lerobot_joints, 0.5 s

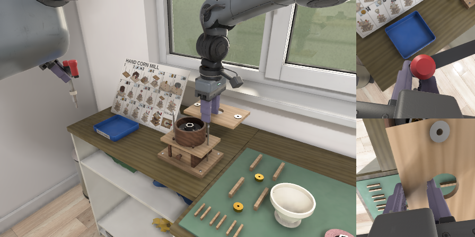R joints 82 66 -104 117 -72 -12 70, 376 -336 997, 0 1 -100, 94 -35 0, 34. L joints 77 71 -98 115 -42 3 64, 453 239 1044, 23 -52 -82, -91 -42 0, 15. Torso joints 638. Base. Camera -299 -462 1366, 83 28 -49, 30 -95 -3
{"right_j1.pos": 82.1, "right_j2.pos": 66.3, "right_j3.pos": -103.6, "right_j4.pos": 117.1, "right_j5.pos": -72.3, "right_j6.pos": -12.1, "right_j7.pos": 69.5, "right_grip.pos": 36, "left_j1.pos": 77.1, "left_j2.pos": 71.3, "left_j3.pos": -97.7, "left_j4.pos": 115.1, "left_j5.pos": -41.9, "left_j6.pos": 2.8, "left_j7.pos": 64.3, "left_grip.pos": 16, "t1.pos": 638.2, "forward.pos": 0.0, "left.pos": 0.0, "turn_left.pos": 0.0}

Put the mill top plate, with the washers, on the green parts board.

{"right_j1.pos": 81.6, "right_j2.pos": 74.7, "right_j3.pos": -103.0, "right_j4.pos": 114.8, "right_j5.pos": -71.2, "right_j6.pos": -10.8, "right_j7.pos": 59.1, "right_grip.pos": 0, "left_j1.pos": 77.1, "left_j2.pos": 71.4, "left_j3.pos": -97.6, "left_j4.pos": 115.1, "left_j5.pos": -41.8, "left_j6.pos": 3.0, "left_j7.pos": 64.3, "left_grip.pos": 0, "t1.pos": 638.4, "forward.pos": 0.0, "left.pos": -0.1, "turn_left.pos": 0.0}
